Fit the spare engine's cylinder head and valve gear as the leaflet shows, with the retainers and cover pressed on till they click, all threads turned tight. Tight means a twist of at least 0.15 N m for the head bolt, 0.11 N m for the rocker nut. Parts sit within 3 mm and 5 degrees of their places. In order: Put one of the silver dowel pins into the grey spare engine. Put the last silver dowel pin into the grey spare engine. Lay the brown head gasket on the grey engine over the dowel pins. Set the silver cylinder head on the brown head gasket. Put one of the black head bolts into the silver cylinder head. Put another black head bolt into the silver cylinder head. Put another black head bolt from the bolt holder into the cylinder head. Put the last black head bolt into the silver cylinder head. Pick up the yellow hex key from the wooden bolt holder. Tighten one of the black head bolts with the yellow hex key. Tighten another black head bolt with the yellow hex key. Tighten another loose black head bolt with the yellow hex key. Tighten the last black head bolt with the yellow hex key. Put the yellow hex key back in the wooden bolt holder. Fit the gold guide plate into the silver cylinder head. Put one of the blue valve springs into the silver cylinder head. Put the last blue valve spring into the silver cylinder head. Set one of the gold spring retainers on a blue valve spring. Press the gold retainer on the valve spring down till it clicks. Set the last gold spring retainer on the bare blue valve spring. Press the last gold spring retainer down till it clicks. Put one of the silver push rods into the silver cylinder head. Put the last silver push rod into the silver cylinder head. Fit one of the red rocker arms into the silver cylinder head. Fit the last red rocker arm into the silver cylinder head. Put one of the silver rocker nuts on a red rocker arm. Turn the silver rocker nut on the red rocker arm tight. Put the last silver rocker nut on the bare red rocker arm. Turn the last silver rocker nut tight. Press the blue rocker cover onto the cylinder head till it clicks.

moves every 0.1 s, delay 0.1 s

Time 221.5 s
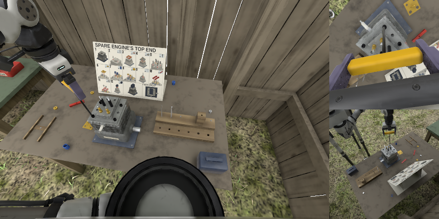C553 R422588332500600500410500543099e415541242 E500554

R500500500499435499500e499502501
R500499500499436500500e501498500
R500500500499436500500e500500500
R500500500500436501500e501498499
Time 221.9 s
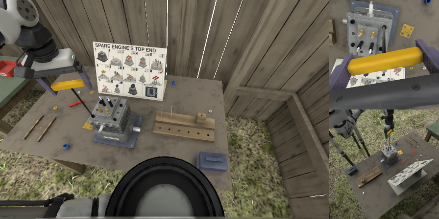C553 R422588332501600500406500467099e415541243 E500554

R500500500500435500500e500500500
R500500500499435500500e501498500
R500500500499436500500e498504501
R500500500499436500500e500499500
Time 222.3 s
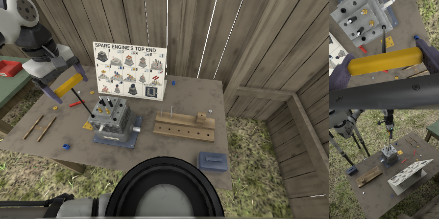C553 R422588332500600500477500403099e415541243 E500554

R500500500500436500500e499502500
R500500500499435500500e502496499
R500500500499439500500e499503501
R500500500499460500500e498505501
